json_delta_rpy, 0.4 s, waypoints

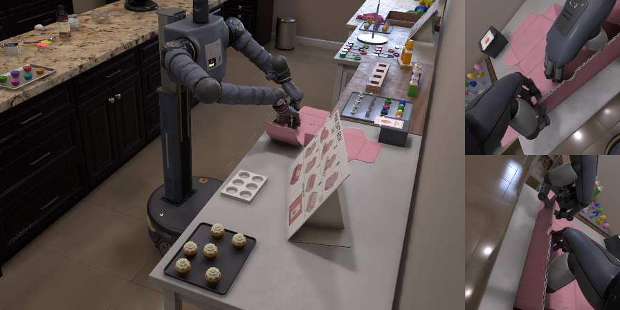R 502 -21 16, 1 2 -100, 12 99 2, 87, tips 15 -3 124, 21 96 125, 4 100 125, -13 97 122, -28 97 106. L 471 84 49, -11 1 -99, -99 8 11, 0, tips 17 -36 105, 19 -57 106, 6 -45 63, -10 -43 56, -22 -42 51. Base. Camera 1231 -1685 964, -44 74 -52, 85 52 3

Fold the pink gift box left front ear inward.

{"right": {"position": {"x": -1.7, "y": -2.5, "z": -13.8}, "rotation": {"roll": -0.5, "pitch": 1.1, "yaw": 0.5}, "grip": 0.73, "thumb": {"thumb_x": 0.9, "thumb_y": 16.8, "thumb_z": 1.2}, "index": {"index_x": 0.0, "index_y": -7.9, "index_z": 1.0}, "middle": {"middle_x": 0.0, "middle_y": -3.8, "middle_z": -0.1}, "ring": {"ring_x": -0.1, "ring_y": -0.3, "ring_z": -0.8}, "little": {"little_x": 0.0, "little_y": 0.3, "little_z": 0.4}}, "left": {"position": {"x": 7.2, "y": -0.3, "z": -6.0}, "rotation": {"roll": 0.1, "pitch": 1.1, "yaw": -1.2}, "grip": 0.01, "thumb": {"thumb_x": -0.1, "thumb_y": 2.0, "thumb_z": 0.3}, "index": {"index_x": -0.4, "index_y": -1.9, "index_z": 0.1}, "middle": {"middle_x": 0.0, "middle_y": 0.2, "middle_z": 0.6}, "ring": {"ring_x": -0.1, "ring_y": 0.3, "ring_z": -0.1}, "little": {"little_x": 0.7, "little_y": 0.8, "little_z": 0.7}}}
